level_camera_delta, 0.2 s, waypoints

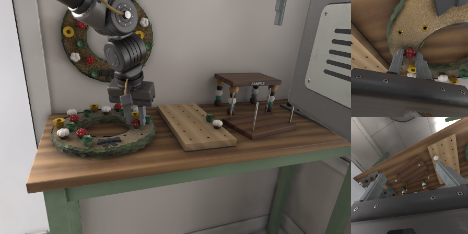R 289 -6 603, 0 100 0, -100 0 -8, 110. L -96 276 657, 6 94 33, -98 1 17, 27. Camera 328, 2 37 93, 100 -5 0

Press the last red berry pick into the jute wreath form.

R500500499 L500501500500500501515
